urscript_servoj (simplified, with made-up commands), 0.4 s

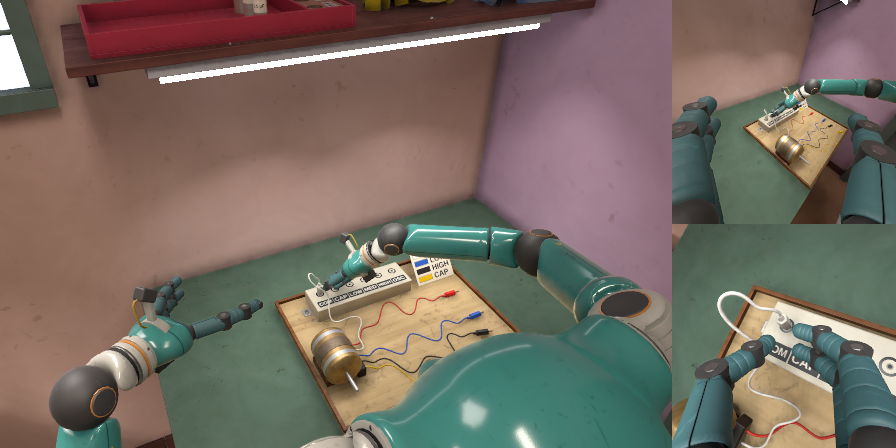R joints 75 41 -64 78 66 -45 121, 646 -52 101, 48 42 -77, 45 -87 -20, 16, tips 0 -17 146, 12 17 147, -12 15 146. L joints 15 47 44 132 -74 73 -98, 377 277 412, 61 -77 -16, -76 -63 14, 126, tips 0 75 145, 12 -74 147, -12 -74 147. Torso joints 468. Base. Camera -230 357 951, 74 -36 -57, -44 -90 0
right: servoj([1.3003, 0.7178, -1.1201, 1.3649, 1.1440, -0.7935, 2.1116])
right: rq_move(222)
right: set_thumb([0.000, -0.017, 0.146])
right: set_index([0.012, 0.017, 0.147])
right: set_middle([-0.012, 0.015, 0.146])
left: servoj([0.2672, 0.8244, 0.7634, 2.3120, -1.2867, 1.2675, -1.7136])
left: rq_move(0)
left: set_thumb([0.000, 0.075, 0.145])
left: set_index([0.012, -0.074, 0.147])
left: set_middle([-0.012, -0.074, 0.147])
set_torso([0.468])
set_base([0.000, 0.000, 0.0000])

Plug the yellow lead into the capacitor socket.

right: servoj([1.4464, 0.7026, -1.2040, 1.3096, 1.2986, -1.0493, 1.9354])
right: set_thumb([0.000, -0.017, 0.145])
right: set_middle([-0.012, 0.016, 0.146])
left: servoj([0.2654, 0.8223, 0.7599, 2.3108, -1.2891, 1.2680, -1.7158])
